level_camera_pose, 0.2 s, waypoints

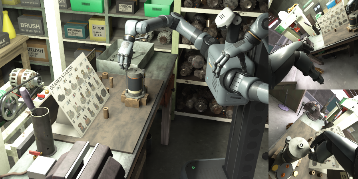R -46 821 1701, -3 100 -3, -42 -4 -91, 19, tips 16 29 123, 25 64 125, 6 64 124, -13 40 66. L 370 598 1197, 0 100 -1, 100 0 8, 96, tips 17 13 122, 29 -106 123, 6 -107 125, -18 -107 121. Base. Camera 1848, 0 49 87, 100 1 0
R488705675497600497458496409019t500500500i500500500m500500500r500500500 L593650549500600499600500508096t500500500i500500500m500500500r500500500 B500500500

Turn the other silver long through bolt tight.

R488705675500600496501496400019i500499500r500500499 L592650549500600499600500508096
